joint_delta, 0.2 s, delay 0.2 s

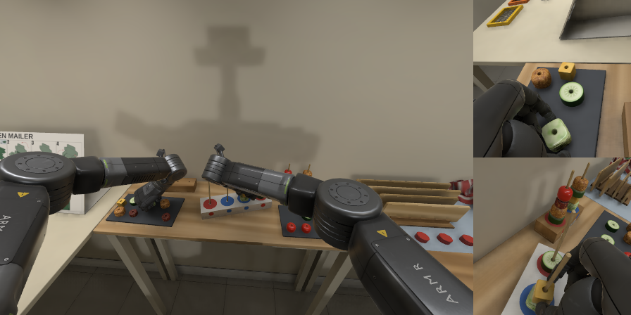R joints 88 -11 -97 55 -128 98 -38, 584 65 76, 32 13 -94, 36 -93 0, 14, tips 15 27 124, 15 67 125, 7 44 67, -10 41 60, -21 40 54. L joints 97 39 -122 73 75 -96 172, 526 430 23, 27 22 -94, 64 -77 0, 24, tips 15 -19 124, 15 -73 125, 6 -43 74, -10 -40 66, -21 -39 59. Torso joints 334. Base. Camera 91 18 547, 83 13 -54, 16 -99 0

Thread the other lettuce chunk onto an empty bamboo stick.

R519674489751494500520522t500484500i500515500m499500505r500500502l500498503 L501500501498500499498491t500494500i500506500m500500499r500500500l500500500 B500500500
